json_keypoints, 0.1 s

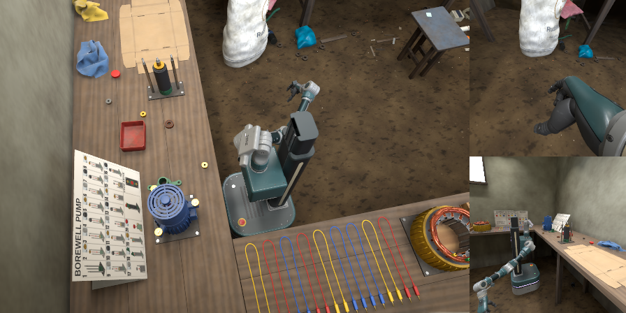R -339 -598 373, 46 -1 -89, -25 -96 -12, 53, tips 15 0 125, 15 93 126, 6 43 75, -10 40 66, -21 39 60. Base. Camera 309 526 2036, -12 -42 -90, -98 22 3
{"arm": {"points": [-394.1, -596.7, 479.0, -329.6, -563.0, 376.9, -348.0, -633.1, 368.2], "thumb": [14.8, 0.3, 124.8], "index": [15.2, 93.1, 126.0], "middle": [6.2, 43.4, 74.7], "ring": [-9.6, 40.1, 65.9], "little": [-21.0, 39.0, 59.8]}, "base": [0.0, 0.0, 0.000]}

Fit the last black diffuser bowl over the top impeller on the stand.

{"arm": {"points": [-394.1, -596.5, 457.2, -329.5, -562.9, 355.0, -348.0, -632.9, 346.3], "thumb": [15.5, 0.2, 124.7], "middle": [6.2, 43.4, 74.8], "ring": [-9.7, 40.2, 65.2], "little": [-20.8, 38.9, 59.8]}, "base": [0.0, -0.1, 0.000]}
